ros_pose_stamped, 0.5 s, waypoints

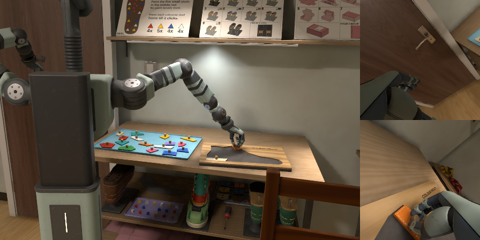R 380 -694 820, 5 -5 -100, 12 -99 5, 6, tips 13 30 105, 21 48 106, 5 49 105, -9 34 53. L 440 298 1117, 0 0 -100, -100 0 0, 81, tips 13 10 103, 18 -89 104, 3 -89 105, -11 -90 102. Base. Camera -1144 -366 1364, 96 -2 -26, -2 -100 2
right_pose: {position: {x: 0.3796, y: -0.6940, z: 0.8204}, orientation: {x: 0.997, y: 0.063, z: 0.023, w: 0.024}}
right_gripper: {position: 0.0063}
right_thumb: {thumb_x: 0.0132, thumb_y: 0.0296, thumb_z: 0.1047}
right_index: {index_x: 0.0209, index_y: 0.0484, index_z: 0.1062}
right_middle: {middle_x: 0.0054, middle_y: 0.0486, middle_z: 0.1053}
right_ring: {ring_x: -0.0086, ring_y: 0.0337, ring_z: 0.0531}
left_pose: {position: {x: 0.4402, y: 0.2984, z: 1.1168}, orientation: {x: -0.707, y: 0.707, z: 0.001, w: 0.000}}
left_gripper: {position: 0.0806}
left_thumb: {thumb_x: 0.0126, thumb_y: 0.0103, thumb_z: 0.1033}
left_index: {index_x: 0.0178, index_y: -0.0890, index_z: 0.1043}
left_middle: {middle_x: 0.0034, middle_y: -0.0895, middle_z: 0.1053}
left_ring: {ring_x: -0.0106, ring_y: -0.0901, ring_z: 0.1021}
base: {forward: 0.0000, left: 0.0000, turn_left: 0.000}

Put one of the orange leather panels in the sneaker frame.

right_pose: {position: {x: 0.3807, y: -0.6959, z: 0.8144}, orientation: {x: 0.997, y: 0.064, z: 0.023, w: 0.024}}
right_gripper: {position: 0.0000}
right_thumb: {thumb_x: 0.0142, thumb_y: 0.0342, thumb_z: 0.1033}
right_index: {index_x: 0.0199, index_y: 0.0462, index_z: 0.1059}
right_middle: {middle_x: 0.0052, middle_y: 0.0481, middle_z: 0.1055}
right_ring: {ring_x: -0.0086, ring_y: 0.0337, ring_z: 0.0539}
left_pose: {position: {x: 0.4402, y: 0.2986, z: 1.1166}, orientation: {x: -0.707, y: 0.707, z: 0.002, w: 0.000}}
base: {forward: 0.0001, left: 0.0005, turn_left: 0.000}
